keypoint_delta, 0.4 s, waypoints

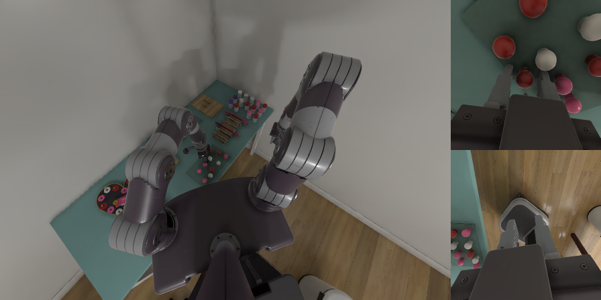R 262 681 390, 0 100 0, 92 0 -39, 28. L -133 858 390, 0 100 0, 17 0 -99, 40. Base. Head -17 63. Camera 885, 0 89 45, 100 0 0

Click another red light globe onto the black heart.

R499500500501499499501499499 L500500500493499538507499460 B500500500
